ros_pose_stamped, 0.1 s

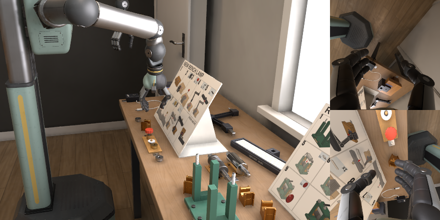R 439 -396 124, 2 20 -98, -98 19 2, 44, tips 0 -31 144, 23 31 146, 0 31 146, -23 31 146. L 405 271 260, -1 0 -100, 86 51 -1, 75, tips 0 48 145, 23 -45 147, 0 -45 147, -23 -45 147. Base. Camera 181 -1601 557, 23 91 -35, 97 -24 0
right_pose: {position: {x: 0.4391, y: -0.3957, z: 0.1238}, orientation: {x: -0.633, y: 0.768, z: 0.071, w: 0.069}}
right_gripper: {position: 0.0436}
right_thumb: {thumb_x: 0.0000, thumb_y: -0.0306, thumb_z: 0.1443}
right_index: {index_x: 0.0230, index_y: 0.0307, index_z: 0.1462}
right_middle: {middle_x: 0.0000, middle_y: 0.0307, middle_z: 0.1463}
right_ring: {ring_x: -0.0230, ring_y: 0.0310, ring_z: 0.1464}
left_pose: {position: {x: 0.4048, y: 0.2712, z: 0.2601}, orientation: {x: -0.495, y: -0.869, z: 0.002, w: 0.003}}
left_gripper: {position: 0.0754}
left_thumb: {thumb_x: 0.0000, thumb_y: 0.0476, thumb_z: 0.1453}
left_index: {index_x: 0.0230, index_y: -0.0454, index_z: 0.1469}
left_middle: {middle_x: 0.0000, middle_y: -0.0454, middle_z: 0.1469}
left_ring: {ring_x: -0.0230, ring_y: -0.0454, ring_z: 0.1469}
base: {forward: 0.0000, left: 0.0000, turn_left: 0.000}

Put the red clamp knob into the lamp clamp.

right_pose: {position: {x: 0.4143, y: -0.4413, z: 0.1208}, orientation: {x: -0.679, y: 0.728, z: 0.067, w: 0.067}}
right_gripper: {position: 0.0478}
right_thumb: {thumb_x: 0.0000, thumb_y: -0.0342, thumb_z: 0.1448}
right_index: {index_x: 0.0230, index_y: 0.0317, index_z: 0.1464}
right_middle: {middle_x: 0.0000, middle_y: 0.0317, middle_z: 0.1465}
right_ring: {ring_x: -0.0230, ring_y: 0.0322, ring_z: 0.1466}
left_pose: {position: {x: 0.4048, y: 0.2714, z: 0.2602}, orientation: {x: -0.495, y: -0.869, z: 0.002, w: 0.003}}
left_gripper: {position: 0.0763}
left_thumb: {thumb_x: 0.0000, thumb_y: 0.0481, thumb_z: 0.1453}
left_index: {index_x: 0.0230, index_y: -0.0458, index_z: 0.1469}
left_middle: {middle_x: 0.0000, middle_y: -0.0467, middle_z: 0.1469}
left_ring: {ring_x: -0.0230, ring_y: -0.0458, ring_z: 0.1469}
base: {forward: 0.0000, left: 0.0001, turn_left: 0.000}
